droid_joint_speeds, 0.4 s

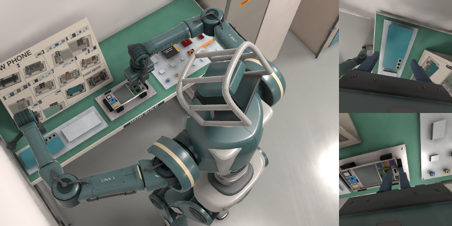R joints 82 18 -93 91 -98 85 -98, 452 -29 41, 0 -1 -100, -16 -99 1, 19. L joints 86 61 -91 77 -91 85 -84, 509 432 76, 0 0 -100, 99 -16 0, 88. Torso joints 413. Base. Camera -268 618 1725, 29 -34 -90, -71 -70 4

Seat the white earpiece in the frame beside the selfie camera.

[0.04, 0.01, 0.02, 0.02, 0.03, 0.03, 0.01, 0.74, 0.00, 0.00, 0.00, 0.00, 0.00, 0.00, 0.00, 0.20, 0.000, 0.000, 0.000, 0.000]
